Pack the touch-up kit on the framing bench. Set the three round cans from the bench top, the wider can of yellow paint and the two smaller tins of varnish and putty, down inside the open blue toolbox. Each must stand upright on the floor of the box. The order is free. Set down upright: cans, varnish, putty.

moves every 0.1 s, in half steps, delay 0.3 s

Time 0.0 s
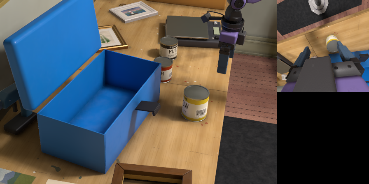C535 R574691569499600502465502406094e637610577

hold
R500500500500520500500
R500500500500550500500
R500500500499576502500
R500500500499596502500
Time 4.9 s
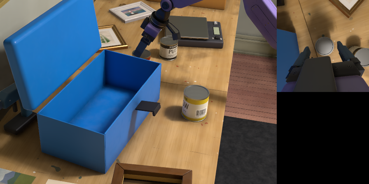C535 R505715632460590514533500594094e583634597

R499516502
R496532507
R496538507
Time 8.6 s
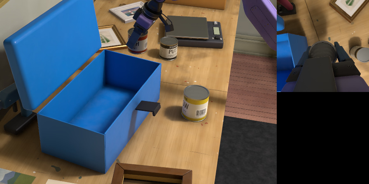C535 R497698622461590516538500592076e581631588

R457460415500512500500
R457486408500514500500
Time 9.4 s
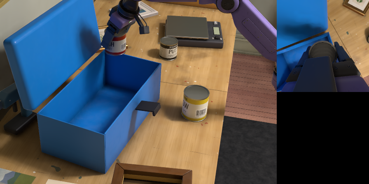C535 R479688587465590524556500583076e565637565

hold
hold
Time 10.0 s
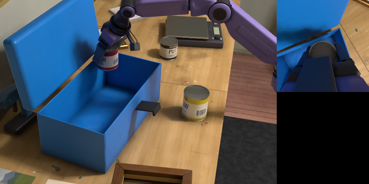C535 R475695582465590525557500582076e562640563

R502554499
R501562502
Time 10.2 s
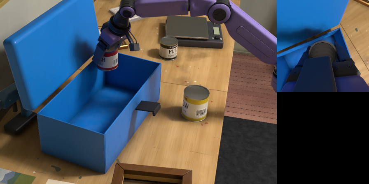C535 R475695582465590525558500581076e562641564

R500580500
R499594498
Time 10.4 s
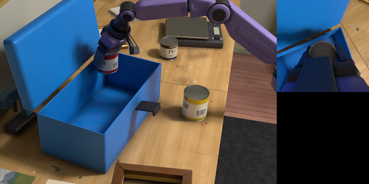C535 R475701582465590525558500582076e562641564

R500586500
R502566499
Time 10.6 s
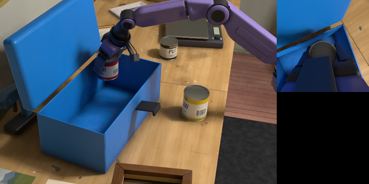C535 R475709582465590525558500581076e560644564

R502544499e494522506
R499528498
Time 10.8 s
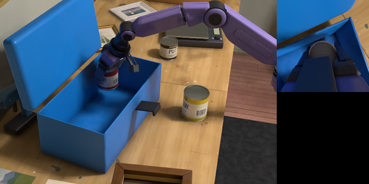C535 R475720582465590525558500581076e558647564

R500514500
R500508500500500500518
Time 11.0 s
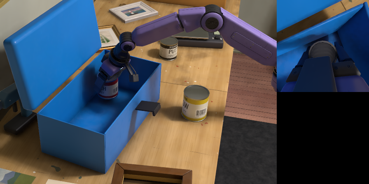C535 R475727582465590525558500582076e557650565

hold
R500502500500500500500
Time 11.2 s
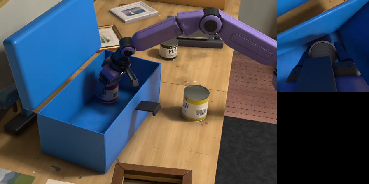C535 R475729582465590525558500582076e557651565

hold
R502502499
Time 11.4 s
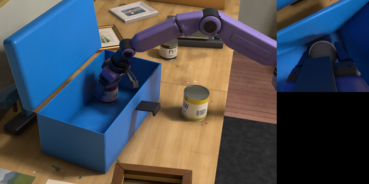C535 R475730582465590525558500582076e557651565

hold
hold
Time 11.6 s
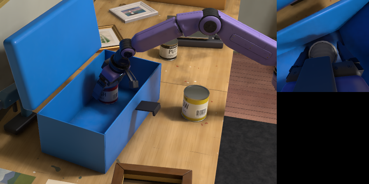C535 R475730582465590525558500582094e557651565

hold
R500476500
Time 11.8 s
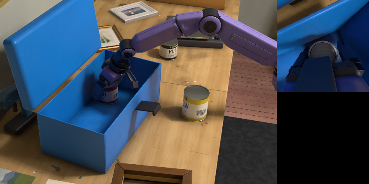C535 R475730582465590525558500582094e557651565

R502450499
R503422497
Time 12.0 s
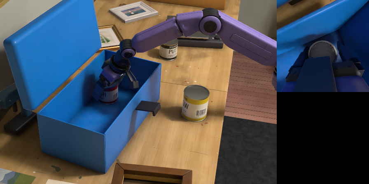C535 R475730582465590525558500582094e557651565

R505402496
R506392498
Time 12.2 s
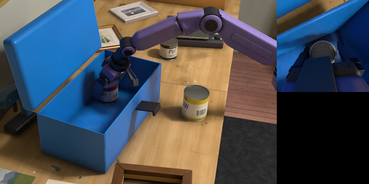C535 R475725582465590525558500582094e558648565

R512394505
R527402521500502500500
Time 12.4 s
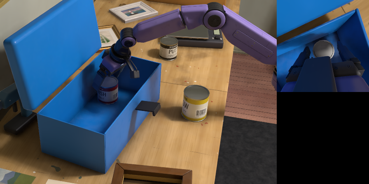C535 R476714582465590525558500582094e561644564

R544418541500504500500
R560446561501506502500
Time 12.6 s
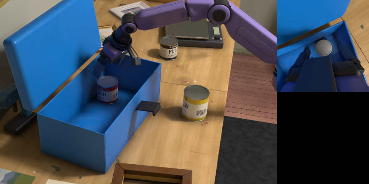C535 R477702582465590525558500582094e564639564

R570470573502506501500
R573486582502506501500
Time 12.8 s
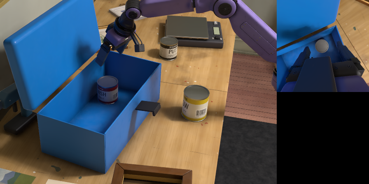C535 R482692586465590525559500581094e569634566

R573498582501506502500
R574508584500506500500
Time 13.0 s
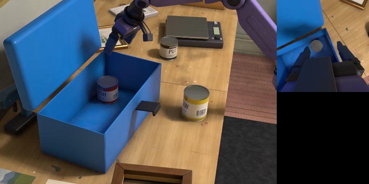C535 R490688594465590527561500579094e576628570

R572514585502508499500
R569520583502508501500
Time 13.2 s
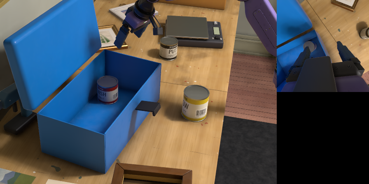C535 R498688604464589528563500578094e583624574

R567524584502506501500
R566526585500506500500e539496545
